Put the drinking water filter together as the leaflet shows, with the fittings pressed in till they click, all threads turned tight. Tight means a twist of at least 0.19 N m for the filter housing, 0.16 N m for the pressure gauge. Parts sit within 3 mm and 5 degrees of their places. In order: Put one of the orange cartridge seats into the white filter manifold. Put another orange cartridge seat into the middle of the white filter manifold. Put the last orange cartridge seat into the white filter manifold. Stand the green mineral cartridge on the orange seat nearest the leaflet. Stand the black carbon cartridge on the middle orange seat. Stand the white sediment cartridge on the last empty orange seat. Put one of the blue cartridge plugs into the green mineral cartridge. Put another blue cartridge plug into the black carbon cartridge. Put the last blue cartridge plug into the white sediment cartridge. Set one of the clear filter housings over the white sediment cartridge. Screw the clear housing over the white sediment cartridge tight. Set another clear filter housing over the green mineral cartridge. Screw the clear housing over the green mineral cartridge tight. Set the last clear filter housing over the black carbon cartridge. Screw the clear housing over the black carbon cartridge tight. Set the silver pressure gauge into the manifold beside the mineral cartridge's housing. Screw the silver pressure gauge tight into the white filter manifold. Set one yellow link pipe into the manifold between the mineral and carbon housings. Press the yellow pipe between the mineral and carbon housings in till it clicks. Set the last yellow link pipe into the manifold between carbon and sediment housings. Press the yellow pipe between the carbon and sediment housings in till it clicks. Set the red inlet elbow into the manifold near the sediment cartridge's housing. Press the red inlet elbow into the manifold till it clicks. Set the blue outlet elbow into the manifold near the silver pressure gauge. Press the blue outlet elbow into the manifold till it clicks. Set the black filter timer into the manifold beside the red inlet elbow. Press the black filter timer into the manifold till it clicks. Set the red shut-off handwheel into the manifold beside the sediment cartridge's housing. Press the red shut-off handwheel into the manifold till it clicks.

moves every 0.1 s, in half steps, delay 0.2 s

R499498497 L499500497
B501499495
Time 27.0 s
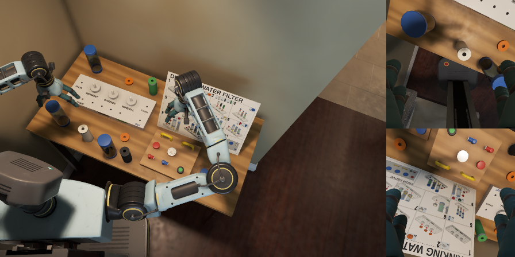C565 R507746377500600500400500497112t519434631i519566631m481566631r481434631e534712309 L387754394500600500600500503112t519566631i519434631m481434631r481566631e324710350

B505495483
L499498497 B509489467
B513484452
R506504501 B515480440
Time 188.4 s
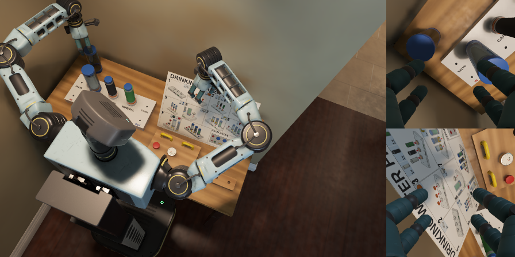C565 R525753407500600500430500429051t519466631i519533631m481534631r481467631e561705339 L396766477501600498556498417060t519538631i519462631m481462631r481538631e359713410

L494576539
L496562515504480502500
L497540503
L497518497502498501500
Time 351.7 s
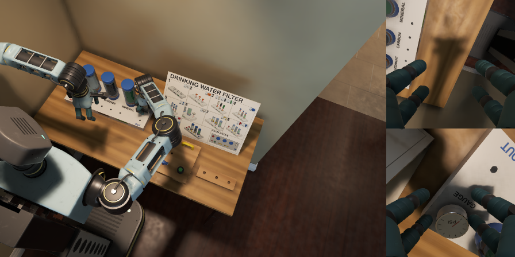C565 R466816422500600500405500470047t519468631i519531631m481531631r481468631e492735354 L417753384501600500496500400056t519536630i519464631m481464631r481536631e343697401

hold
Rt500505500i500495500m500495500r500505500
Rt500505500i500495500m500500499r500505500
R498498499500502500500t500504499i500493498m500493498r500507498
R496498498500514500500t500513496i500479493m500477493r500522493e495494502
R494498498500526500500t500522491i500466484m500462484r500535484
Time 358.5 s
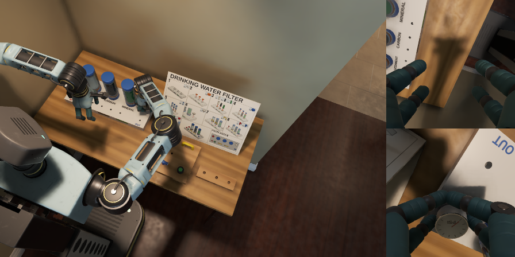C565 R465816422500600500402500480000t519488627i519504624m481527631r481475631e491734355 L417753384501600500496500400056t519536630i519464631m481464631r481536631e343697401

Ri500517502m500505500r500491500
Ri500507500r500496500
R499498497m500501500r500499500
Rr500502500
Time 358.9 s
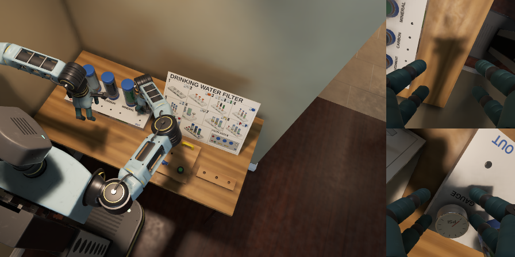C565 R465816422500600500402500481047t519468631i519531631m481533631r481466631e491734355 L418753384501600500496500400056t519536630i519464631m481464631r481536631e343697401

Rm500499500
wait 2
R501500498500498500500t500505500i500495500m500495500r500505500
Rm500495500
Rt500505500i500495500m500495500r500505500
R499498497t500505500i500495500m500499500r500505500
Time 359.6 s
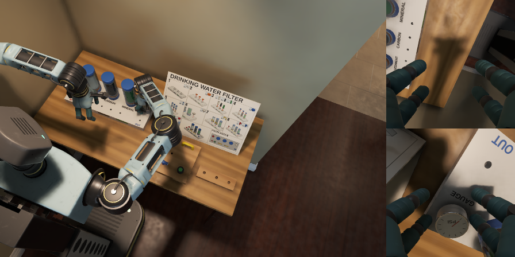C565 R465816422500600500402500480042t519471631i519529631m481530631r481471631e491734355 L417753384501600500496500400056t519536630i519464631m481464631r481536631e343697401

Rt500504499i500494499m500493499r500506499
Rt500513495i500480493m500478493r500520493
Rt500521491i500468486m500464485r500533485
hold
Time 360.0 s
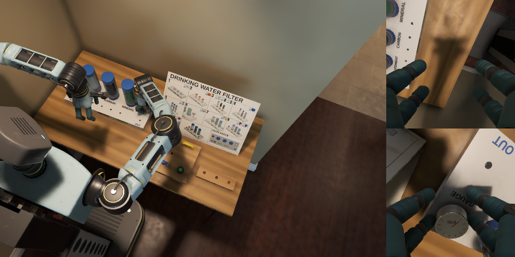C565 R465816422500600500402500480031t519476631i519524631m481528631r481474631e491734355 L417753384501600500496500400056t519536630i519464631m481464631r481536631e343697401

Rt500491504i500513505m500496500r500501501
Rm500496500
Rt500479505i500528507m500504500r500492500
Rm500504500r500492500
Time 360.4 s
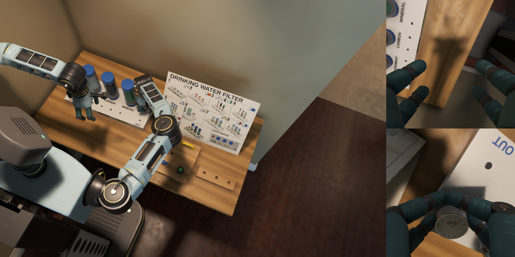C565 R465816422500600500402500480007t519485628i519508626m481528631r481475631e491734355 L417753384501600500496500400056t519536630i519464631m481464631r481536631e343697401

Ri500511501m500505500r500492500
Rr500497500
Rm500501499
Rr500501500
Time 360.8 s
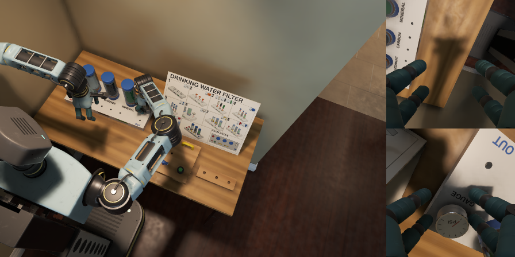C565 R465816422500600500402500480045t519469631i519530631m481532631r481467631e491734355 L418753384501600500496500400056t519536630i519464631m481464631r481536631e343697401

Rm500499500
R498498499500498500500
R502498501500478500500
R508498501500442500500
R514500504500410500500
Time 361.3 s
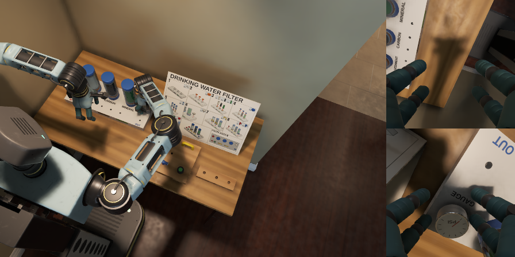C565 R465816422500600500403500474047t519468631i519531631m481532631r481467631e491734355 L417753384501600500496500400056t519536630i519464631m481464631r481536631e343697401

R515500506500390500500
R513500510500382500500
R512498514501380498500
R509498510501400498500
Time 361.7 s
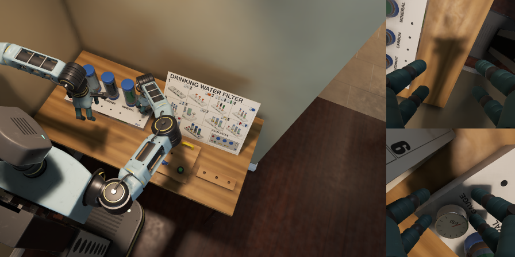C565 R467816424499600500434499425047t519468631i519531631m481532631r481467631e491735355 L418753384501600500496500400056t519536630i519464631m481464631r481536631e343697401

R506498507501436498500
hold
hold
hold
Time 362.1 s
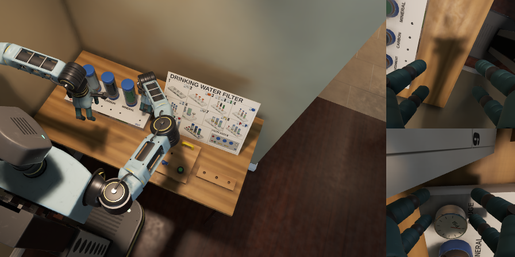C565 R469816425500600500465500406047t519468631i519531631m481532631r481467631e490736355 L417753384501600500496500400056t519536630i519464631m481464631r481536631e343697401

hold
Rm500492500r500509500
Rm500487501r500513501
R499498497m500479495r500522495
Rm500479494r500521494
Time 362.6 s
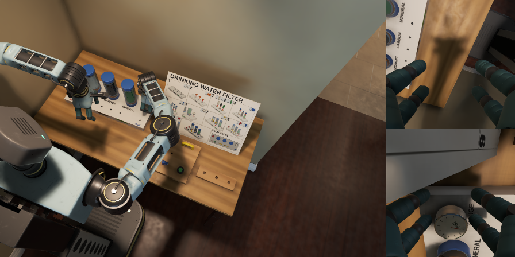C565 R469816425500600500466500406047t519468631i519531631m481527632r481473632e490736355 L417753384501600500496500400056t519536630i519464631m481464631r481536631e343697401

Rm500479494r500521494
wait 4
R497498497500510500500
R496498494500522500500
R495498491500540500500
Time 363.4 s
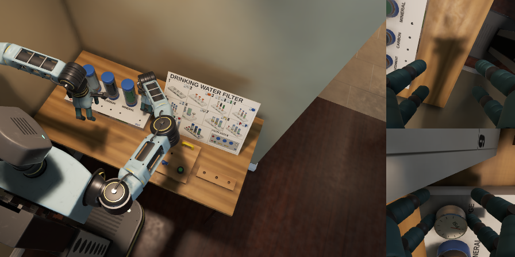C565 R469816425500600500463500407047t519468631i519531631m481526632r481474632e490736355 L418753384501600500496500400056t519536630i519464631m481464631r481536631e343697401

R495498491502552501500
R493498491502558501500
R493498491500558500500
R492498492500558500500
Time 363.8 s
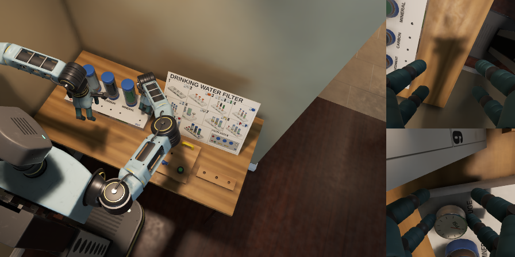C565 R468816424500600500439500421047t519468631i519531631m481526632r481474632e491736355 L418753384501600500496500400056t519536630i519464631m481464631r481536631e343697401

R492498492500558500500
R492498492500558500500
R492500494500558500500
R492500494500558500500
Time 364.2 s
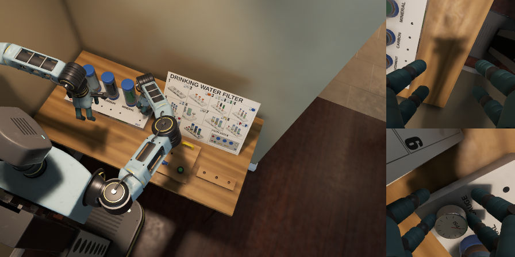C565 R467816422500600500417500444047t519468631i519531631m481526632r481475632e491735354 L418753384501600500496500400056t519536630i519464631m481464631r481536631e343697401

R491498496502556501500e497490503
R493498497502540501500e496492505
hold
R497498501500510500500
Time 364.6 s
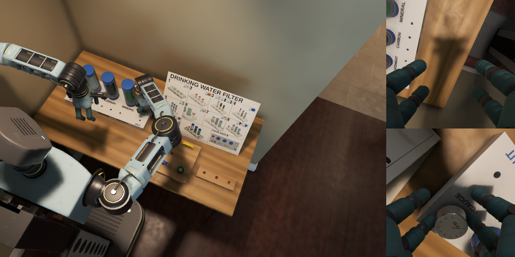C565 R466816422500600500406500466047t519468631i519531631m481526632r481475632e491734355 L418753384501600500496500400056t519536630i519464631m481464631r481536631e343697401

hold
hold
hold
Rm500489498r500510498
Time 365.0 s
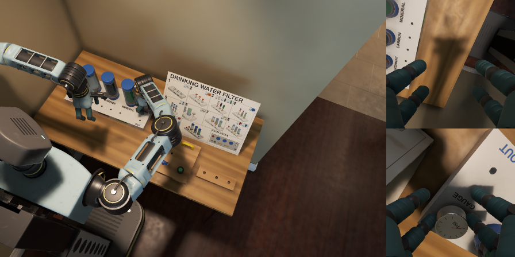C565 R465816422500600500405500470047t519468631i519531631m481526632r481475632e491734355 L418753384501600500496500400056t519536630i519464631m481464631r481536631e343697401

R499500502500498500500m500501500r500501500
R499500502500496500500t500498500i500502500m500502500r500498500
R502500501500488500500t500495500i500505500m500504500r500496500
R506500502500458500500t500495500m500510499r500489499
R509498504500426500500t500498500i500502500m500509498
R512498507500402500500m500505499r500494499
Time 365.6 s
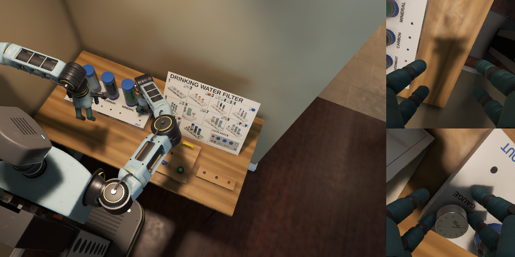C565 R466816422500600500406500466052t519466631i519534631m481530633r481472632e491734355 L417753384501600500496500400056t519536630i519464631m481464631r481536631e343697401

R512498507500396500500m500500499
R508498506500422500500
hold
hold
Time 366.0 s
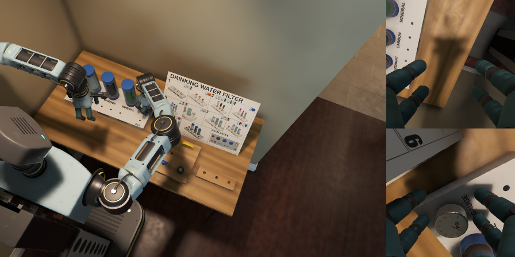C565 R468816424500600499438499421055t519464631i519535631m481536631r481464631e490735355 L417753384501600500496500400056t519536630i519464631m481464631r481536631e343697401

hold
hold
hold
Rm500484500r500516500
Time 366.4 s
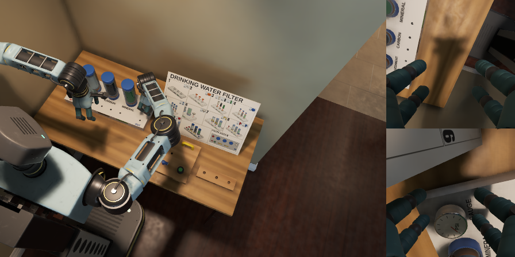C565 R468816424500600500444499417054t519464631i519535631m481536631r481464631e490735355 L417753384501600500496500400056t519536630i519464631m481464631r481536631e343697401

Rm500483499r500519498
Rm500478495r500522495
Rm500479494r500521494
Rm500479494r500521493
hold
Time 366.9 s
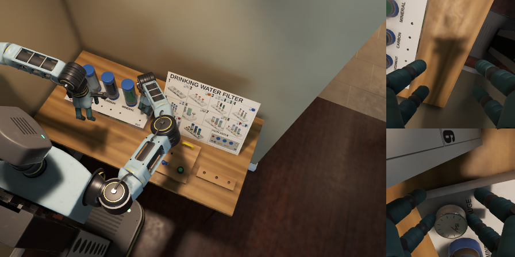C565 R468816424500600500444499417054t519464631i519535631m481526631r481474631e490735355 L417753384501600500496500400056t519536630i519464631m481464631r481536631e343697401

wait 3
R497498497502510501500
R498498495502522501500
R496498494500530500500
R496498494500536500500
R494498493500544500500
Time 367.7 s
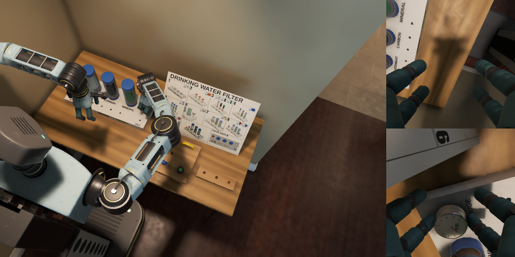C565 R468816424499600500437500422054t519464631i519535631m481526631r481474631e491735355 L418753384501600500496500400056t519536630i519464631m481464631r481536631e343697401

R492500492500550500500
R492500492500556500500
R489500495500558500500
R488500497500558500500
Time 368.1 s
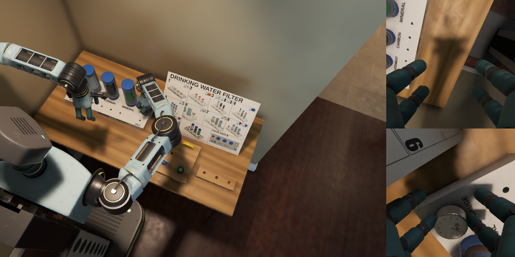C565 R467816422500600500417500443054t519464631i519535631m481526631r481475631e491735354 L418753384500600500496500400056t519536630i519464631m481464631r481536631e343697401

R487498499502556501500
R490498502502542501500
hold
hold
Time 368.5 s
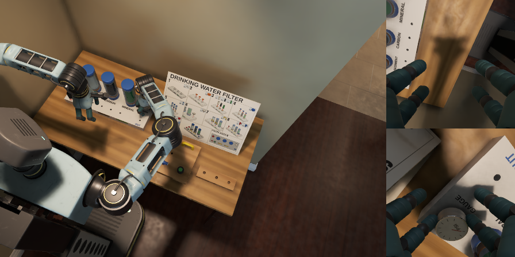C565 R466816421500600500405499468054t519464631i519535631m481527632r481476631e492735354 L418753384500600500496500400056t519536630i519464631m481464631r481536631e343697401

hold
hold
Rm500484496r500514496 Lt499494500i500506500m500506500r500494500
Rm500494499r500505499 Lt499488500i500512500m500512500r500488500
Rt500499500i500501500m500501500r500499500 Lt500488500m500512500r500488500
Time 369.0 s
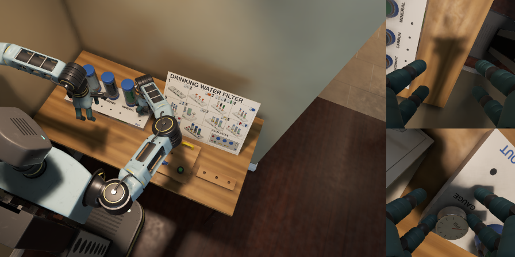C565 R466816421499600500405499470054t519464631i519535631m481527632r481476631e492735354 L418753384500600500496500400056t519536630i519464631m481464631r481536631e343697401

Rt500496500i500504500m500503500r500497500 Lm500508500r500493500
R497500501t500494500i500506500m500504500r500495500 Lt500491498i500515496m500515496r500485496
R498496499t500498500i500502500m500511499r500486500 Lt500497500i500504500m500504500r500496500
R499478497t500501500r500488500 Lt500490498i500516496m500516495r500483495
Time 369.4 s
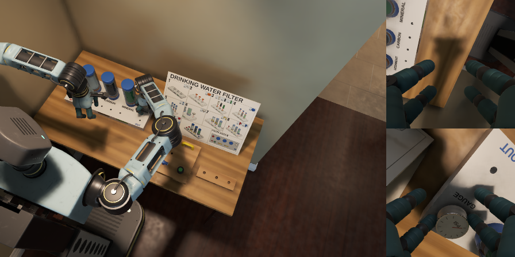C565 R466816422499600500404499470058t519462631i519537631m481530632r481474631e491735354 L417753384501600500496500400032t519523630i519475631m481476631r481524631e343697401

R499452497m500506499r500492500 L502500496t500480492i500529486m500530485r500470485
R502416494 L511514500500504500500t500502502i500497502m500496502r500504502
R508384492 L525530507500506500500
R519366486 L546556515500512500500t500512504r500515505
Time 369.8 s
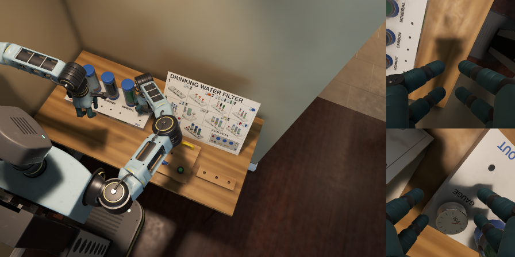C565 R465812422499600500404500470060t519462631i519538631m481539631r481462631e493731354 L418753384501600500496500400000t519509626i519496624m481494625r481505625e343697401

R530358480 L565580521500516500500t500505501m500492502
R547360472498498499500 L578596525500520500500
R559366464e539436454 L587604526500522500500i500498500
R575376456e543442445 L588606527501522498500
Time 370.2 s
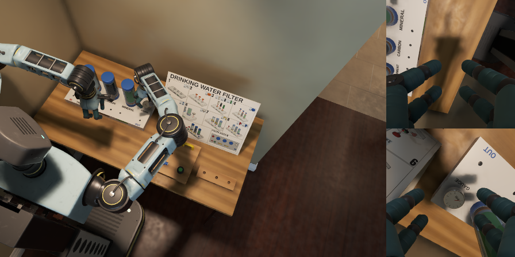C565 R469792420500600501404500471060t519462631i519538631m481538631r481462631e499721349 L425762387500600499489499401024t519521631i519480631m481480631r481520631e353702403

R586386448 L588608527501522498500
R597400442 L586608528503522497500
R606412437 L588608529503522497500
R611420434498498499500 L586606528502522496500
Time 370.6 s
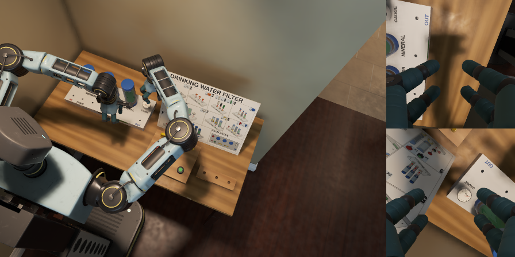C565 R483770412500600501405500470060t519462631i519538631m481538631r481462631e507712339 L441782392499600499476498403026t519521631i519479631m481479631r481521631e367712403

R614424432 L584602527502522496500
R614426432498498499500 L569586523502518496500
R609432434 L551566518503514497500
R588458447 L528540510
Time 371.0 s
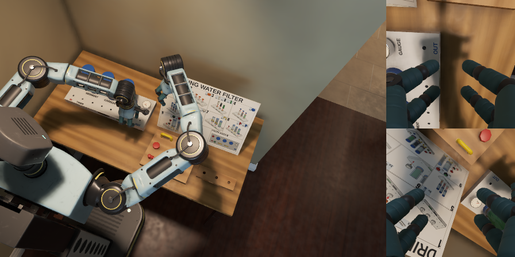C565 R499759403500600501405500469060t519462631i519538631m481538631r481462631e514710326 L454796396499600499466499406026t519521631i519479631m481479631r481521631e381724398

R562486461 L514518504
R534502477 L504506502501502498500
hold
hold
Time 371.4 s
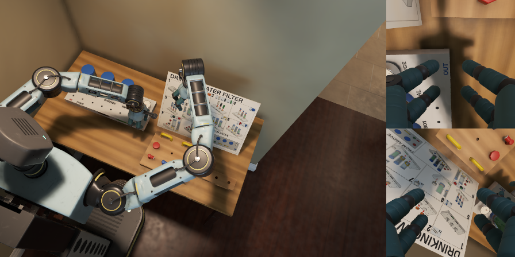C565 R513753395499600501405500469060t519462631i519538631m481538631r481462631e517710319 L459803398500600500462500408026t519521631i519479631m481479631r481521631e385728396

hold
hold
hold
hold
L496496498
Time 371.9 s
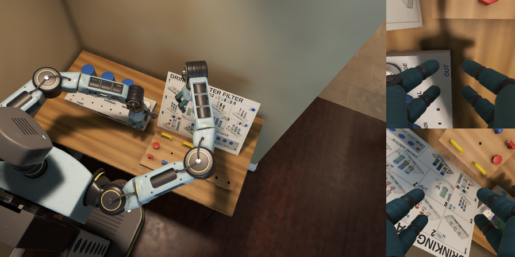C565 R514753394500600500405500469060t519462631i519538631m481538631r481462631e517710319 L459803398500600500461500408026t519521631i519479631m481479631r481521631e385728396

hold
hold
R496498498
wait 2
B500497500
B500490500
B500479500
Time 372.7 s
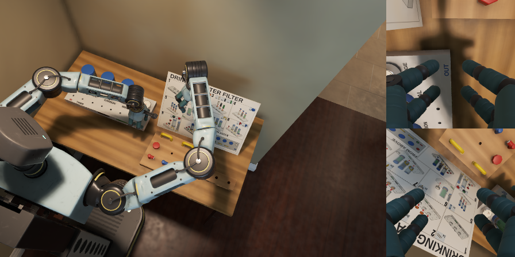C565 R514753395500600500405500469060t519462631i519538631m481538631r481462631e518710318 L459803398500600500461500408026t519521631i519479631m481479631r481521631e385728396

B500468500
B499458500
B499451500
B499445500
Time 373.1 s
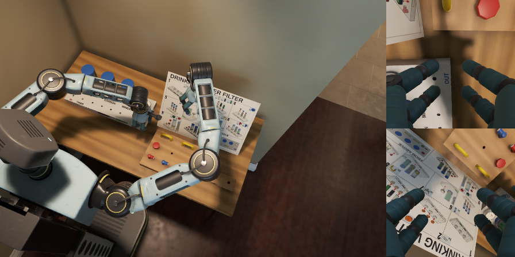C565 R522753391500600500405500469060t519462631i519538631m481538631r481462631e529710314 L468803395500600500461500408026t519521631i519479631m481479631r481521631e396728391

B500443500
B500442500
B500444500
B499448501
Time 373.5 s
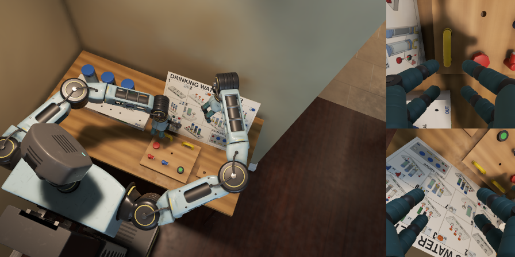C565 R545753382500600500405500469060t519462631i519538631m481538631r481462631e551710305 L490803385500600500461500408026t519521631i519479631m481479631r481521631e418728382

L496498500 B499455501
B499464500
B500474499
B500485500
